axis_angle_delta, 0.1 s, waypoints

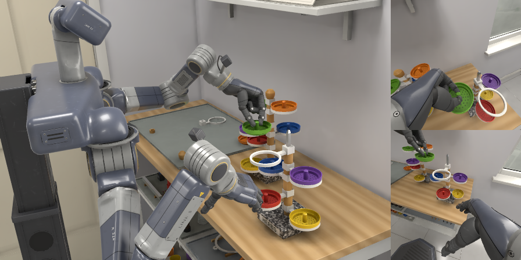R 322 -292 1072, -13 48 -87, 99 12 -8, 96, tips 15 -12 123, 21 106 124, 4 106 125, -13 107 122, -28 104 102. L 513 -41 1158, 3 -47 -88, -100 -8 0, 1, tips 15 -35 124, 16 -56 125, 7 -45 62, -10 -42 56, -22 -41 51. Base. Camera 6 -1150 1631, 26 89 -37, 95 -31 -7

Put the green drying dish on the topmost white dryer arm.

right position: 0.0 0.0 0.0; rotation: -0.62 -0.74 0.27 0.1; thumb: 0.0 0.0 0.0
left position: -1.6 -7.2 -0.3; rotation: -0.01 -0.01 -1.00 12.3; gripper: 0.1; thumb: 0.2 -1.3 -0.4; index: 0.2 1.3 -0.5; middle: 0.0 0.1 0.1; ring: 0.0 0.0 0.0; little: 0.0 0.0 0.0
base: 0.0 0.0 0.1
